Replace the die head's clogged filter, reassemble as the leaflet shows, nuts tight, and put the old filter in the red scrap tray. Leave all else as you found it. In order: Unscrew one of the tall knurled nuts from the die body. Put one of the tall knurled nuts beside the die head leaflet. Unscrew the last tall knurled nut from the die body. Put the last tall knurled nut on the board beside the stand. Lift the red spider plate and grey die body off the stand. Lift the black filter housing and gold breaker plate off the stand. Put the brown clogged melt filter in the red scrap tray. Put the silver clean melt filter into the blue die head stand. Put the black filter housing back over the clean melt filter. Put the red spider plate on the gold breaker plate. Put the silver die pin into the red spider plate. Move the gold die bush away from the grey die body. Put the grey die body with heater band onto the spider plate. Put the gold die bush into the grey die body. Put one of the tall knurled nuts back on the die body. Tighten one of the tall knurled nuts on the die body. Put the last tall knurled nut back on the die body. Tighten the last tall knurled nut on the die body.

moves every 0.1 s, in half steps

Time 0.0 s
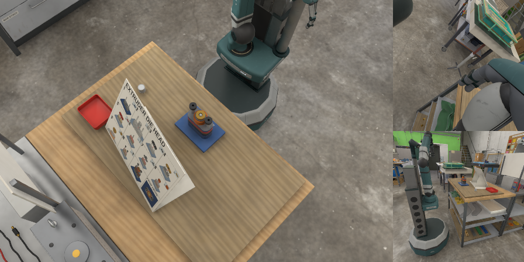C567 R597734462500600500544500410096t515488623i521606624m504606625e556751537

hold
R489502491500506500500
R474506478500512500500
R456510462500522500500
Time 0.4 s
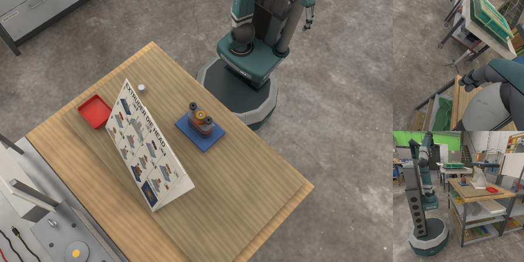C567 R594735459500600500538500408096t515488623i521606624m504606625e556751537

R437514451500530500500
R422516446500534500500
R412518448499536502500
R406518456499536502500
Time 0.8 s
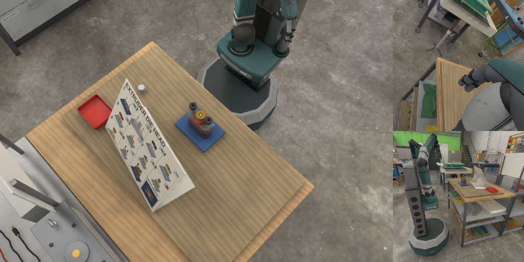C567 R578738448501600500514500401096t515488623i521606624m504606625e560750537

R401516462499536502500
R396516468499536502500
R389518476500538503500
R387518484500538503500
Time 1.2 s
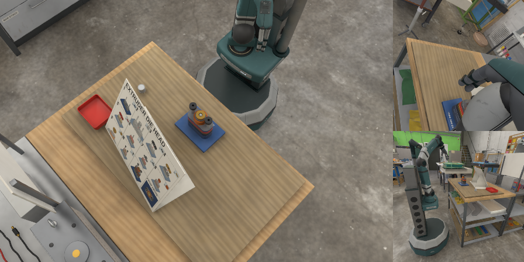C567 R558742442501600500487500401096t515488623i521606624m504606625e564750536

R385516493500536503500
R385516501500536503500
R384516509499536502500
R384516519499536502500
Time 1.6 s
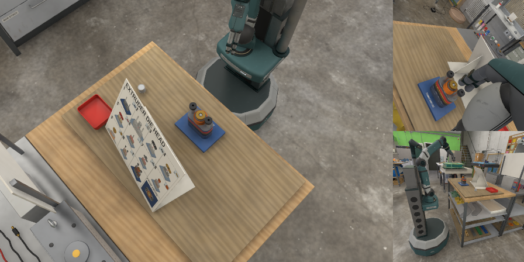C567 R536745442501600500462500407096t515488623i521606624m504606625e568750534

R384516527500536503500
R390516532502534501500
R396514537500534503500
R414512539500528503500
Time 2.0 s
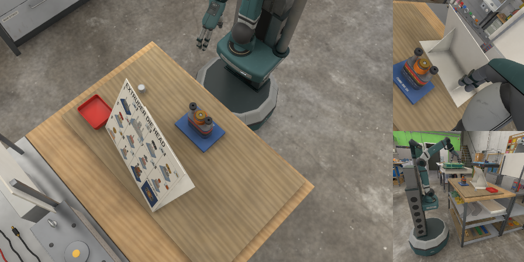C567 R515748448501600500441500419096t515488623i521606624m504606625e570750532

R440508533500520503500
R463504521
R482500511502504501500
hold
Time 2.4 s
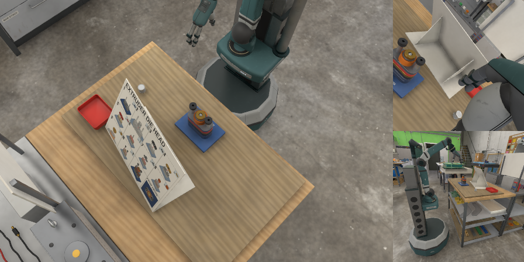C567 R509749451501600500436500424096t515488623i521606624m504606625e571750531

R496500502
hold
hold
B499500501
B494500509
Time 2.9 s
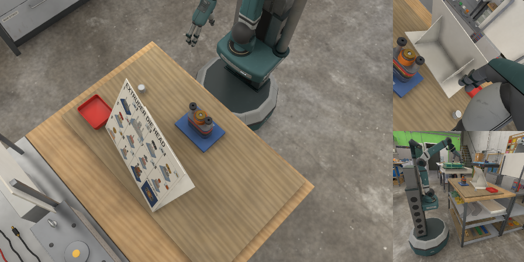C567 R509749452500600500436500423096t515488623i521606624m504606625e571750531

B484500524
B473499540
R503498503 B463498554
R503500500 B456498563
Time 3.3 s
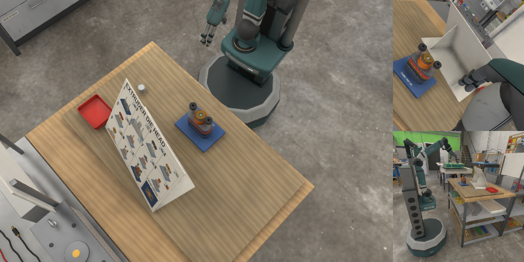C567 R525749453500600501444501417096t515488623i521606624m504606625e578750538

B452497569
B450497573
B451497572
B453497567
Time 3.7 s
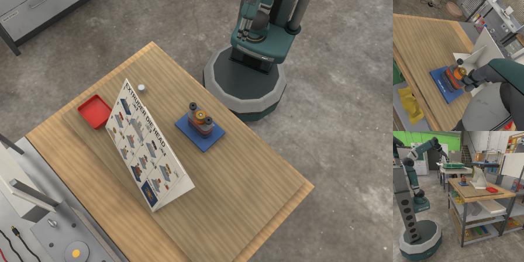C567 R555749461500600500463500407096t515488623i521606624m504606625e589750556

B460498558
B468498545
B478499532
R498500499 B489499515
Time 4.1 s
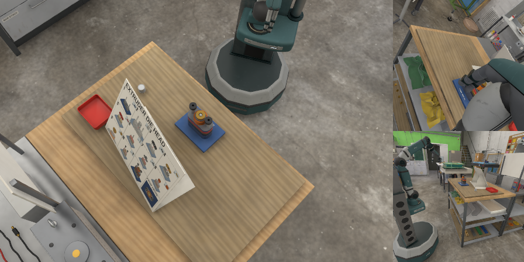C567 R575749471500600500476500403096t515488623i521606624m504606625e594750569

B502500509
R497502497 B515500519
R500502497500500500500 B529500537
B540501553
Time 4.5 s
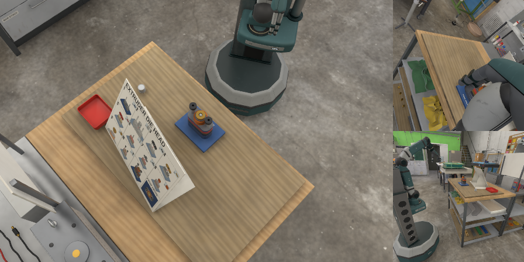C567 R579749465500600500482500402096t515488623i521606624m504606625e593750564

B547502565
R501500498 B550503570
B549503567
B544502558
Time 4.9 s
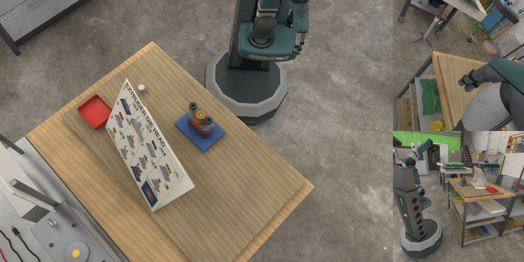C567 R596749443500600500501500400096t515488623i521606624m504606625e591750543

B534501545
B521501529
B510500510
R499498504 B511500489
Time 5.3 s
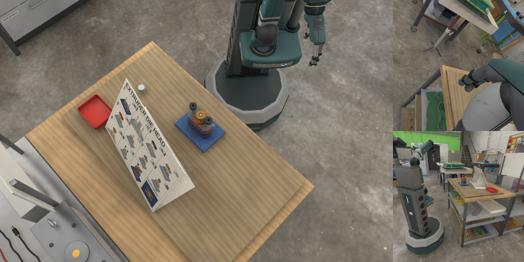C567 R605749433500600500510500401096t515488623i521606624m504606625e591750533

B523500471
R498502493 B539499457
B551498445
B557497438
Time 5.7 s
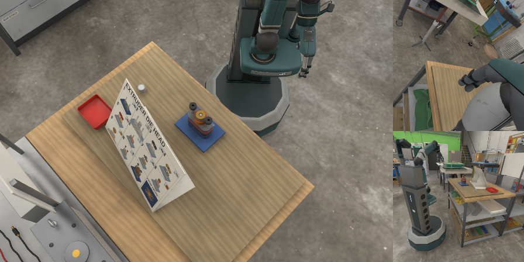C567 R593749418500600500499500400096t515488623i521606624m504606625e591750518

B559497436
B556497440
R499500502 B549498448
B537499461
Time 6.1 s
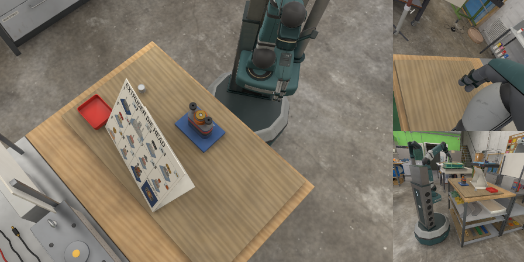C567 R571749396500600500481500402096t515488623i521606624m504606625e587750495

B523499476
R502498504
hold
hold
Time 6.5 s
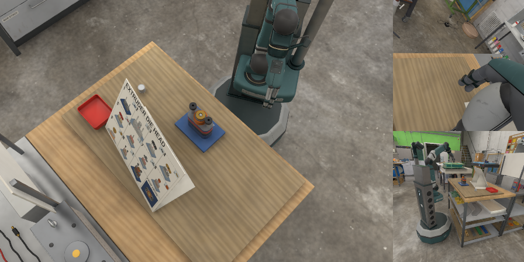C567 R566749392500600500477500403096t515488623i521606624m504606625e585750490

hold
hold
R502494501
R500484500e500484500
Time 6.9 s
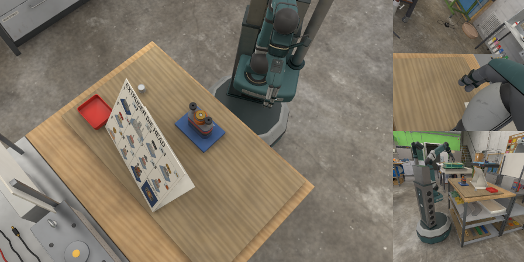C567 R566749392500600500477500403096t515488623i521606624m504606625e585750490

R500472500e502470501
R500460500e500460500
R500452500e498458496
R498448499e498456493
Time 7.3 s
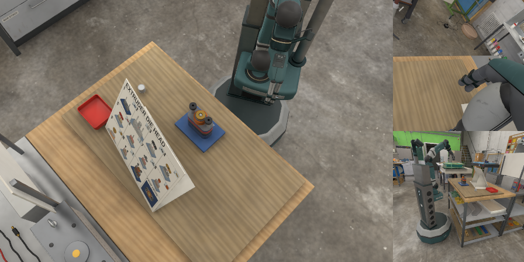C567 R566741392500600500477500403096t515488623i521606624m504606625e585742489

R500454500e500458497
R500458500e500458500
R500458500e500458500
R500458500e500458500
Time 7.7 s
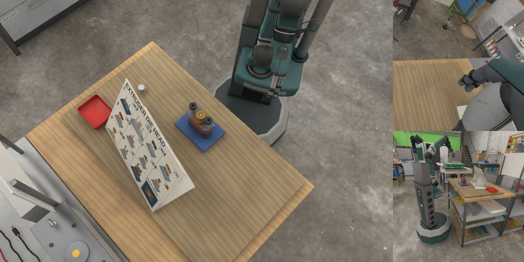C567 R566731392500600500477500403096t515488623i521606624m504606625e585733489

R500458500e500458500
R500458500e500458500
R500458500e500458500
R500460500e502458501
